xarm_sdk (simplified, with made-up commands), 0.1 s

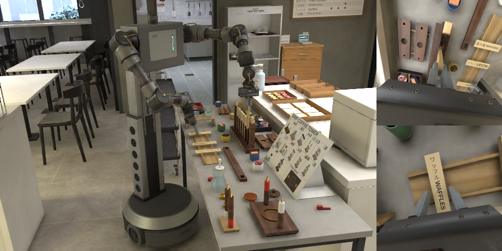R 266 129 37, 21 26 -94, 79 -61 0, 48. L 610 211 244, 0 0 -100, -62 -78 0, 8. Base. Camera 1722 -1397 855, -66 66 -35, 71 70 -3
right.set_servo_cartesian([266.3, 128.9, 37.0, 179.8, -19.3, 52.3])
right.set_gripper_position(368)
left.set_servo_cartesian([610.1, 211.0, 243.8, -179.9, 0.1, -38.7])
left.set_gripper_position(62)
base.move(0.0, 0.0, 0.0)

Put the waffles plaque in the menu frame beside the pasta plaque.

right.set_servo_cartesian([269.1, 132.0, 24.9, 179.8, -19.4, 52.3])
right.set_gripper_position(59)
left.set_servo_cartesian([610.2, 211.1, 199.6, -179.8, 0.0, -38.7])
left.set_gripper_position(0)
base.move(-0.1, 0.0, 0.0)
